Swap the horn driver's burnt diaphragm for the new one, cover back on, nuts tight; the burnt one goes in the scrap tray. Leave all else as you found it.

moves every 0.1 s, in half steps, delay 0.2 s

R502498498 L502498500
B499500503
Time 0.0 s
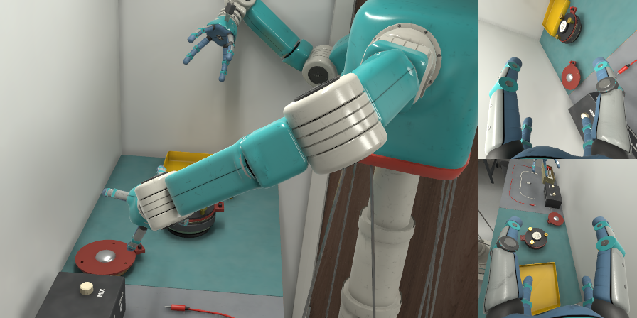C526 R487606610464558427425528560126t500427623i572500623m500572623r428500623e566614641 L468635474477556580593537502126t500573623i573500623m500427623r427500623e531561405

B496500513
R502496500 L502496498 B493500527
R505494497 L507496495 B490500539
B487501550
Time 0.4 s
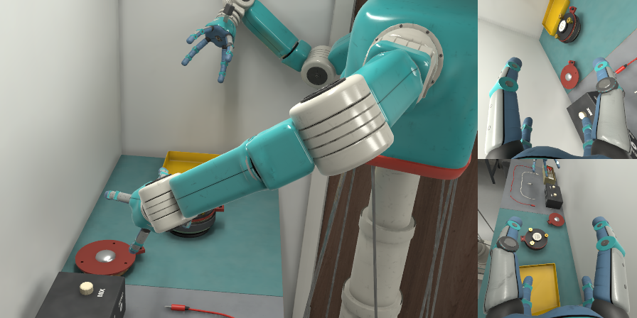C526 R487606608466558426424529558126t500427623i572500623m500572623r428500623e566614640 L470635471475556579593536504126t500573623i573500623m500427623r427500623e534561404

B485503559
R498498498 L500498498 B483504570
B481504581
B481506588
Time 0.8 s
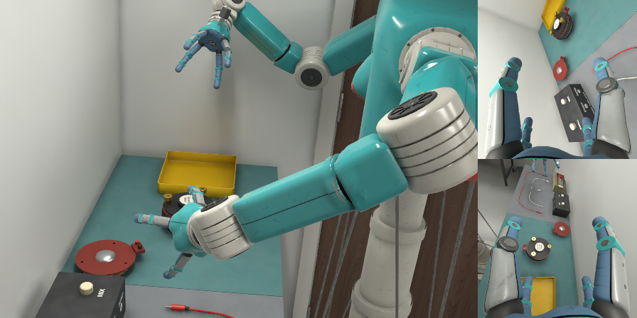C526 R485606594474558423417528549126t500427623i572500623m500572623r428500623e559614635 L484635456466556576592537514126t500573623i573500623m500427623r427500623e556561397

R502498500 B481508592
L498498500 B480509595
B481510594
R502496500 B482512590
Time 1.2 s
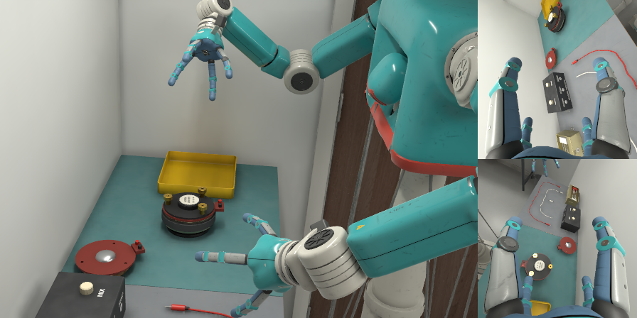C526 R485606568491558419409528530126t500427623i572500623m500572623r428500623e549614625 L514635433451556567587537533126t500573623i573500623m500427623r427500623e592561391

B485514580
B488515572
B491516559
R500498502 L498498502 B495518541
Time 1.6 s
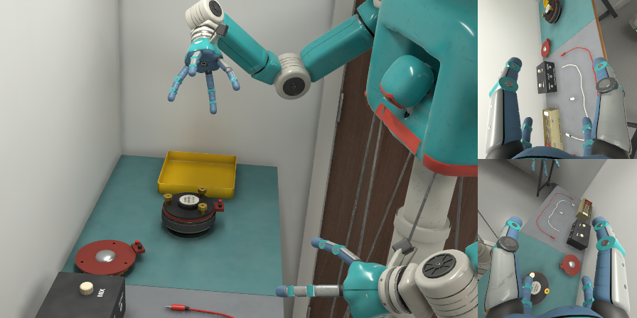C526 R489606546506558419405528513126t500427623i572500623m500572623r428500623e541614614 L542635419439556557579537549126t500573623i573500623m500427623r427500623e627561392

R499498506 B500519527
B511520518
R498500500 L496500499 B527520514
B543519505
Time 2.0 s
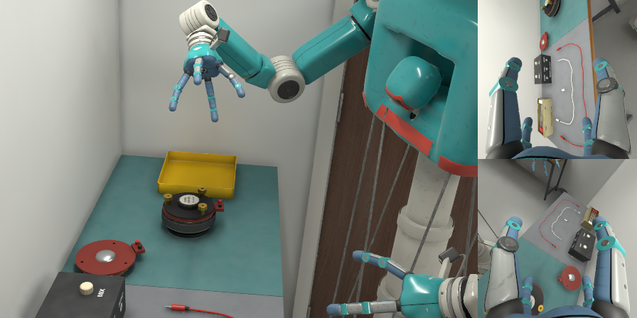C526 R491606536513558420404528504126t500427623i572500623m500572623r428500623e536614606 L554635414434556551575537555126t500573623i573500623m500427623r427500623e645561395

R488504497 B552517500
B556515503
R501498504 L499496504 B555515504
B548515499
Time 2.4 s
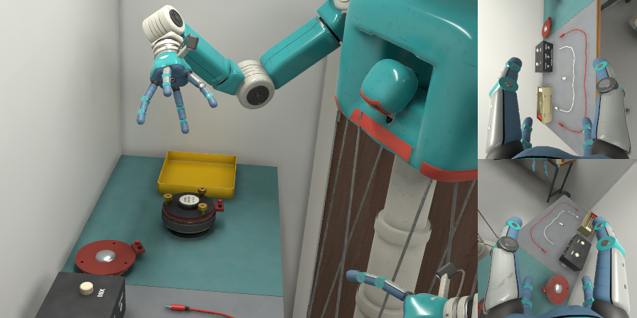C526 R473606516522558422404529495126t500427623i572500623m500572623r428500623e516614593 L549635401430556544569537563126t500573623i573500623m500427623r427500623e644561392

B536515492
R505494503 B520516485
B509516475
L507494504 B504516473
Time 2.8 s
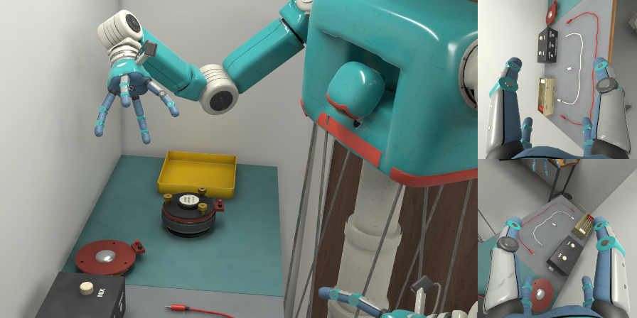C526 R459607503526558423405529489126t500427623i572500623m500572623r428500623e495614581 L541635392428556540565536567126t500573623i573500623m500427623r427500623e636561389

B503514475
B503514468
B504513458
L498496502 B504512448
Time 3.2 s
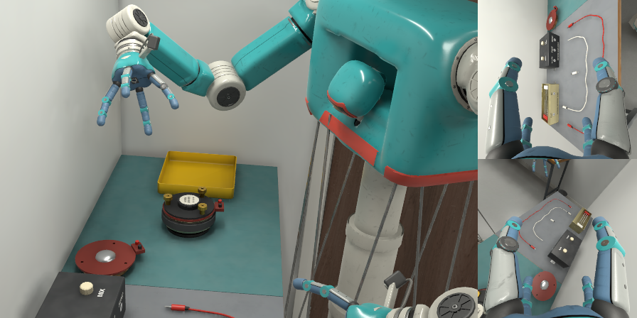C526 R458606514519558421404528498126t500427623i572500623m500572623r428500623e498614587 L530635396431556546570537561126t500573623i573500623m500427623r427500623e624561385

R502498502 B503511440
R502498502 L500498502 B503509435
B504508432
B505506427
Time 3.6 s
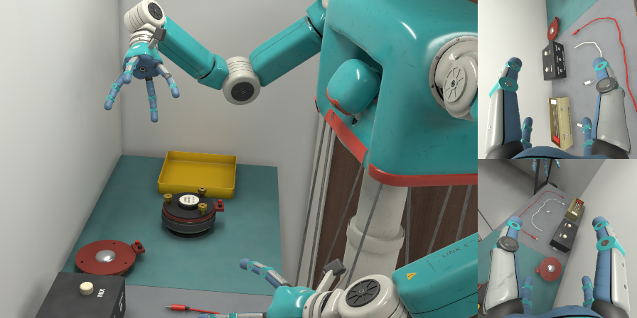C526 R458606535506558419405528514126t500427623i572500623m500572623r428500623e508614599 L509635407440556557580537548126t500573623i573500623m500427623r427500623e602561380

R500498502 L498498500 B504505421
B503503419
B503501421
L502498500 B503498425
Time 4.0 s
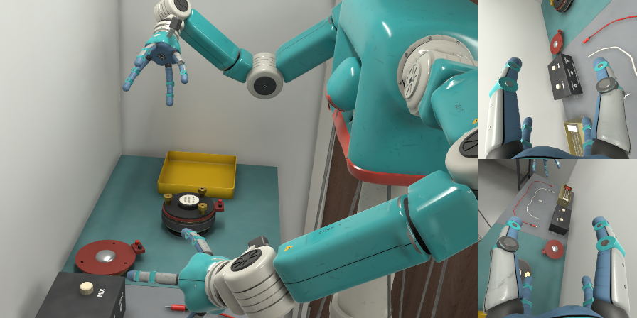C526 R462606561488558420410528534126t500427623i572500623m500572623r428500623e525614613 L484635425454556569588537530126t500573623i573500623m500427623r427500623e570561378

B503496428
B503494433
B502492441
B502491450
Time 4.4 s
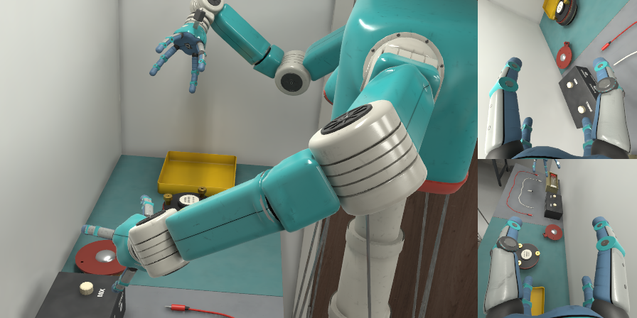C526 R472606586470558424420528553126t500427623i572500623m500572623r428500623e545614623 L463635449470556578593537509126t500573623i573500623m500427623r427500623e536561384

R500498498 B501489459
B501487469
L503498497 B501486476
R502496498 B501485487
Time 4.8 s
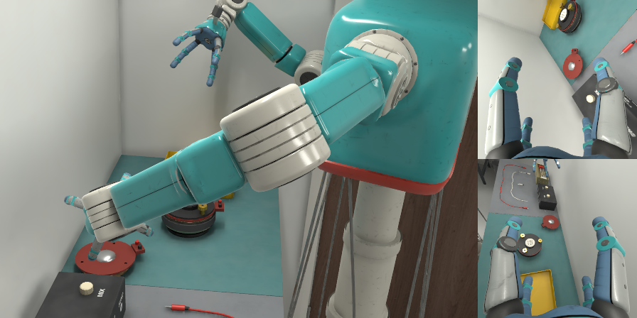C526 R480606600461558429428528563126t500427623i572500623m500572623r428500623e560614627 L453635465480556581593537497126t500573623i573500623m500427623r427500623e513561393

R501496496 L505496495
hold
L502498498
hold
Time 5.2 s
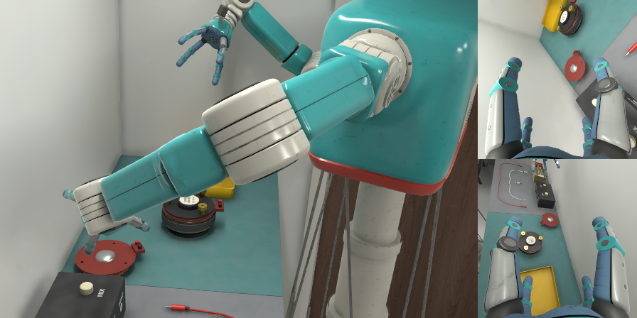C526 R483606604458558430430528566126t500427623i572500623m500572623r428500623e564614627 L451635469484556581593537493126t500573623i573500623m500427623r427500623e508561395

hold
hold
R502502498 L502502498 B500500500
R502514500e506514511 L502516500e498514502
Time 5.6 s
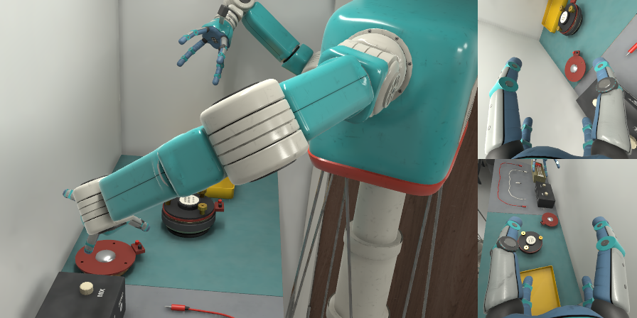C526 R483606604458558431431528566126t500427623i572500623m500572623r428500623e564614627 L451635470484556582593537493126t500573623i573500623m500427623r427500623e508561396

R504530499e508530518 L504530499e495528503
R500544498e507538516 L502542498e495536503
R496548499e509538514 L498546500e495540503
R498544500e507536514 L500546498e498540502
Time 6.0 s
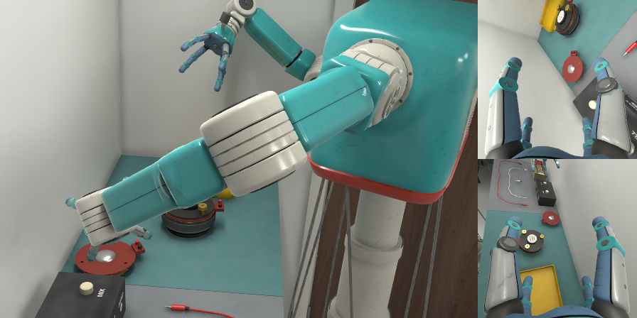C526 R484610604457558431431528566126t500427623i572500623m500572623r428500623e566618629 L452639470484556582593537493126t500573623i573500623m500427623r427500623e507565396

R502532498e503532515 L503534497e498534502
R502516498e501522515 L503518497e500520500
Re502508511
hold
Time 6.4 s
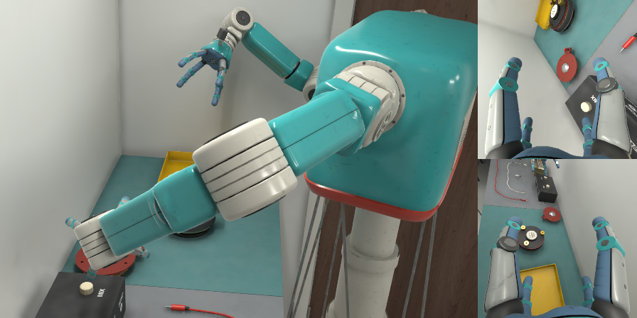C526 R483620604457558431431528566126t500427623i572500623m500572623r428500623e567626632 L451649470484556582593537493126t500573623i573500623m500427623r427500623e506573397

hold
R504500499
L502498500
R500498502502500500500t500508500i492500500m500492500r508500500 L504498509497504505500t500492500i491500500m500509500r509500500
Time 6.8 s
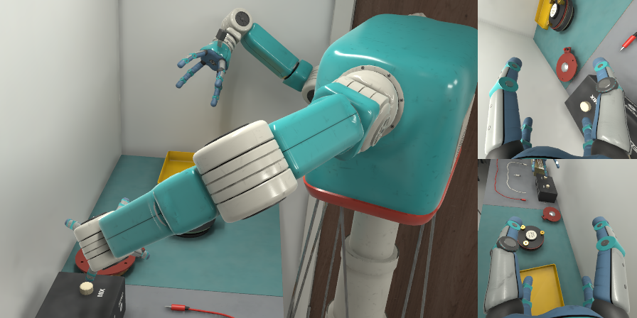C526 R483621604458558431431528566126t500427623i572500623m500572623r428500623e567626634 L451650469484556582593537493126t500573623i573500623m500427623r427500623e506574397

R492496507508502500500t500512500i488500500m500488500r512500500 L508498520492512517500t500488500i488500500m500512500r512500500
R483496511517504498500t500511500i489500500m500489500r511500500 L513498536485522530500t500489500i489500500m500511500r511500500
R474496515526506495500t500509499i490500499m500490499r510500499 L519496553479534540500t500491499i490500499m500510499r510500499
R467496517529506496500t500506500i490500500m500490500r510500500 L524498560475540548500t500494500i489500500m500511500r511500500
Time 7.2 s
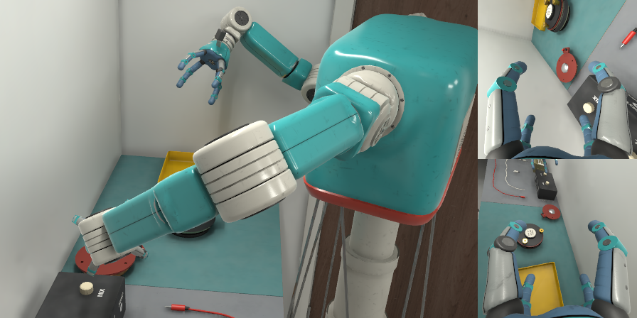C526 R481621605457561434431526568114t500436624i563500624m500563624r437500624e566626634 L452650472484558580589544485114t500564623i563500624m500437624r437500624e506574397

R467498517529506496500t500505500i496500500m500496500r504500500 L522498558476540546500t500495500i489500500m500511500r511500500
R467498517529508496500t500505500i495500500m500495500r505500500 L522498556476540544500t500495500i488500500m500512500r512500500
R467498517529508498500t500497500 L523500554476542542500t500494500i488500500m500512500r512500500
R470498516529506498500t500501501i490500500m500490500r510500500 L521500554477544540500t500492500i488500500m500512500r512500500
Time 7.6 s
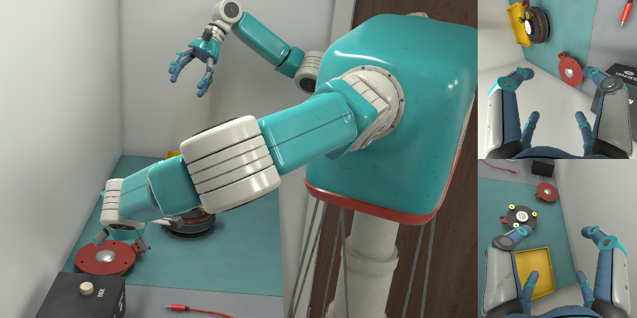C526 R474621609457575450435512575097t500444623i555500623m500555623r445500623e561618636 L457651485486567573560565453094t500556623i552500623m500448623r448500623e502573400

R470500516529506498500t500502500i499500500m500499500r501500500 L521500554477544538500t500491500i488500500m500512500r512500500
R466502517531508497500t500502500i498500500m500498500r502500500 L524502559477548540500t500491500i488500500m500512500r512500500
R459504520538508496500t500504500i503500500m500503500r497500500 L526504569473558547500t500492500i488500500m500512500r512500500
R456506521540508496500t500502500 L528504576470568551500t500489500i493500500m500507500r507500500
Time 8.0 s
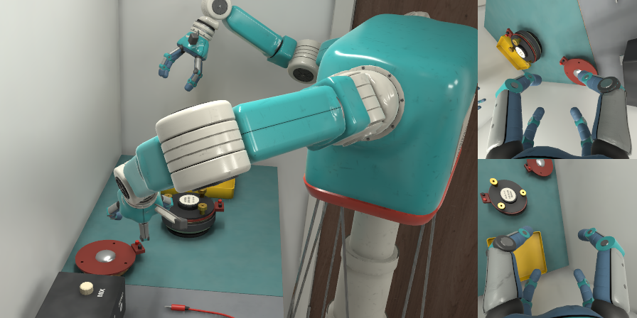C526 R468622613457584468439498579091t500445624i549500623m500549623r451500623e555610635 L461651496488573567526567431075t500548623i540500623m500460623r460500623e494571407

R461510518537508498500 L529504582468574550500t500488500i495500500m500505500r505500500e441524571
R470510516531508499500 L529504582469576548500t500488500i496500500m500504500r504500500e440516587
R479508514523506499500 L531506583470578545500t500499499i496500499m500504499r504500499e442510598
R486504507515502499500t500505500i494500500m500494500r506500500 L533508583471580541500t500496498i490500497m500510497r510500497e446506613
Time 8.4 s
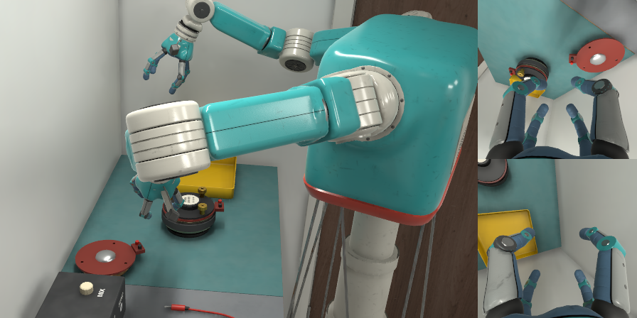C526 R458625619458591499444475579090t500448624i551500623m500551623r449500623e548601631 L468653514490584554457545422050t500534623i529500623m500471623r471500623e483576419

R495500503508502500500i490500500m500490500r510500500 L533508583471582537500t500495500i499500500m500501500r501500500e455500621
R500498500i495500500m500495500r505500500 L533508583472584533500t500495500i496500499m500504499r504500499e464490625
R502498498500500502500i495500500m500495500r505500500 L533510583473586531500t500494499i494500498m500506498r506500498e475488632
Ri497500500m500497500r503500500 L533512581474586527500t500501501i502500501m500498501r498500501e488492630
